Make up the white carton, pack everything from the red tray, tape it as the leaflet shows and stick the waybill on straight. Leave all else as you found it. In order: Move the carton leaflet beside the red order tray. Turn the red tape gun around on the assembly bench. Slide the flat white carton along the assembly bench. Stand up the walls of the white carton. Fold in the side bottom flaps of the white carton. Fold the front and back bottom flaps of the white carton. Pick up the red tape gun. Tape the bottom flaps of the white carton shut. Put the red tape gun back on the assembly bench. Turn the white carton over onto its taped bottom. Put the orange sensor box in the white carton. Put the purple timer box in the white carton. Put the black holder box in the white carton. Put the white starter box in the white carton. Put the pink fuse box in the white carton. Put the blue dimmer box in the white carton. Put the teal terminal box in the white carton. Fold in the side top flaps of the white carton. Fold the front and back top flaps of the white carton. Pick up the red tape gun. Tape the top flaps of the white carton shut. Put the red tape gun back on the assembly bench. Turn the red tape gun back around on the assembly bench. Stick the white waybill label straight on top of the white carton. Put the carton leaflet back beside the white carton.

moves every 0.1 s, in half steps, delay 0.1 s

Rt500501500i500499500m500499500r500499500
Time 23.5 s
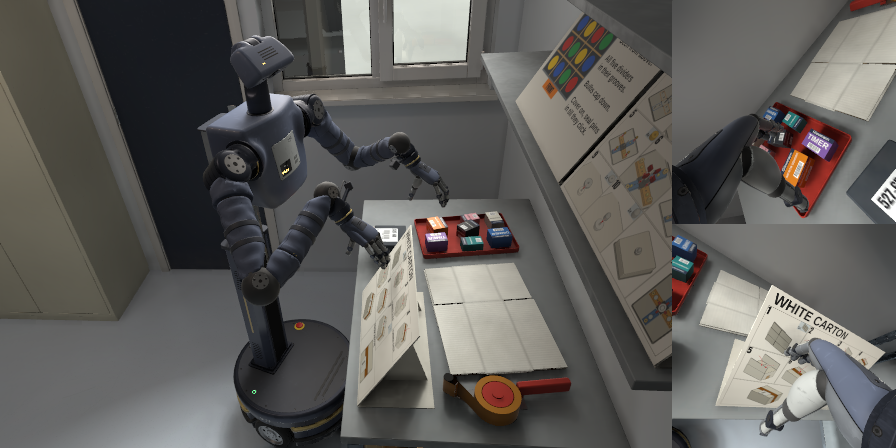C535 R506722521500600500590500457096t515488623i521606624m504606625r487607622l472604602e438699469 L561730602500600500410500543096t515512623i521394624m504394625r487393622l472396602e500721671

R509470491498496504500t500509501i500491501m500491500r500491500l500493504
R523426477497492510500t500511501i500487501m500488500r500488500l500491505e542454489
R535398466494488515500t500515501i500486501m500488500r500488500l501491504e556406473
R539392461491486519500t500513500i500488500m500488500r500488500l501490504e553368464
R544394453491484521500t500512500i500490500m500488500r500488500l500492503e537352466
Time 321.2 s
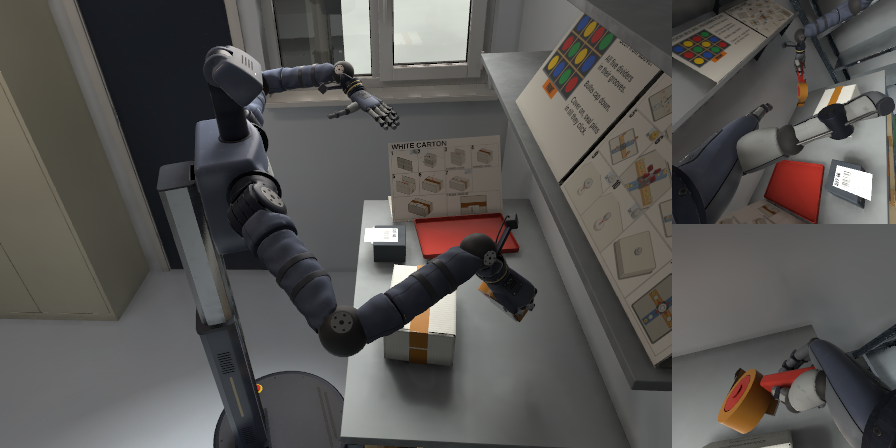C535 R588703454517579559579525443016t516533624i518563625m506563624r488546612l486526565e489675404 L516667608516596478443528578096t623496533i527356597m504346602r483356598l461377585e421638660

R509534509501502474500e471568518
R503534494501506476500e465564518
R498534484501508478500e460560515
R493534475502510482500e456554512
R490532470502510484500e456548512
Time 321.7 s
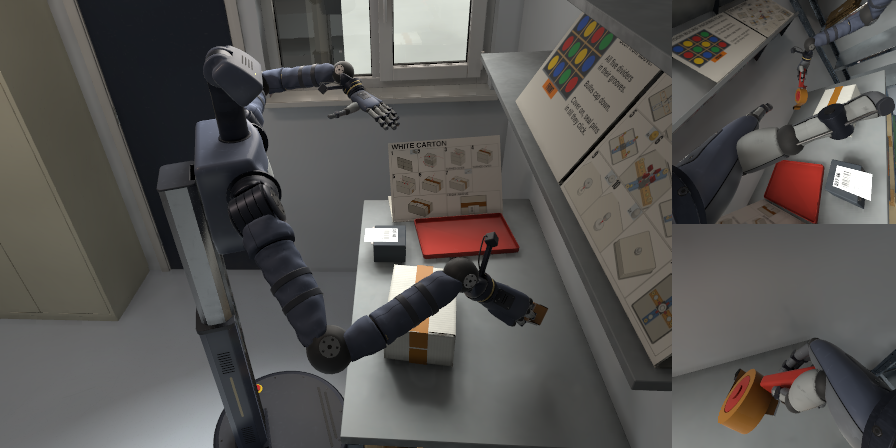C535 R589713451535574557578510438016t516533624i518563625m506563624r488546612l486526565e480691409 L516667608516596478443528578096t623496533i527356597m504346602r483356598l461377585e421638660

R488532468500510486500e456542512
R486530466500508488500e458536513
R484526466501508490500e460532511
R486522470501508492500e466528510
R487518476501508492500e473522509
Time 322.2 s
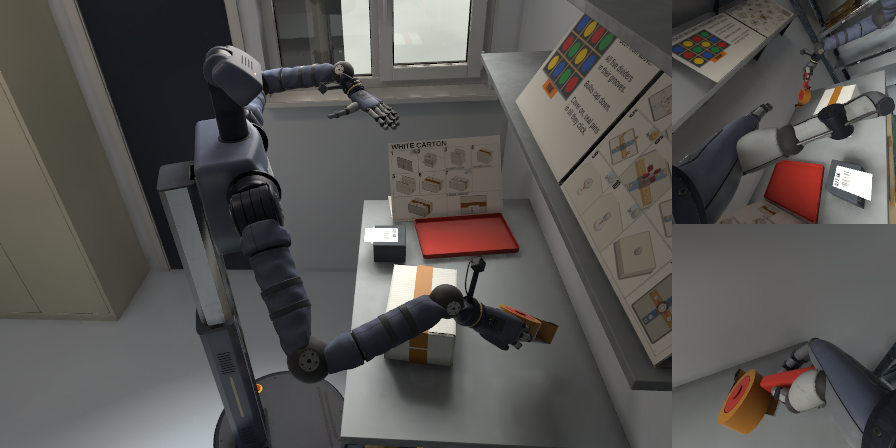C535 R586720442546571553574502433016t516532624i518563625m506563624r488546612l486526565e469701412 L516667608516596478443528578096t623496533i527356597m504346602r483356598l461377585e421638660

R490512481501506494500e479516507
R492506487
R495502493500502498500
hold
hold
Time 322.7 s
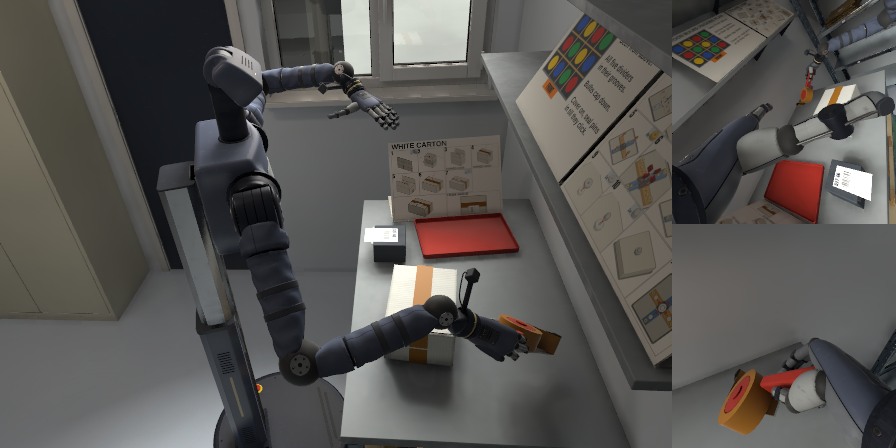C535 R585722440549571551572500431016t516532624i518563625m506563624r488546612l486526565e466703413 L516667608516596478443528578096t623496533i527356597m504346602r483356598l461377585e421638660

hold
B500500496
B500500485
B500500475
L500500498500502500500 B500500475
B500500487
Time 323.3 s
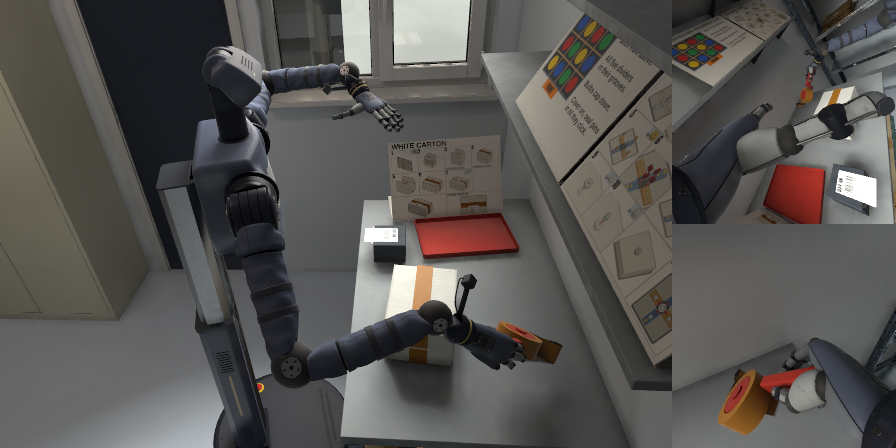C535 R580722429551571548568501426016t516532624i518563625m506563624r488546612l486526565e460703410 L521667601515596477449528581096t623496533i527356597m504346602r483356598l461377585e429638659

L498500500500500500500
L495500505
hold
hold
hold
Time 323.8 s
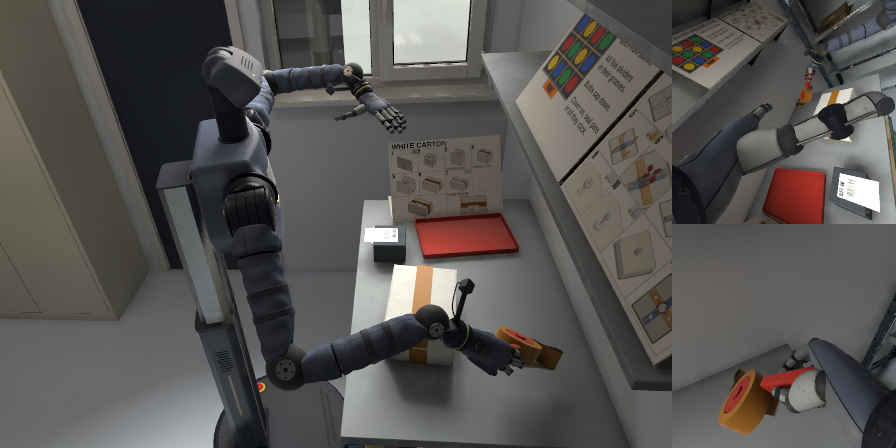C535 R580722430551571548568500427016t516532624i518563625m506563624r488546612l486526565e459703410 L521667602515596477449528581096t623496533i527356597m504346602r483356598l461377585e430638659

R500498498
hold
hold
R498496498
R504498472
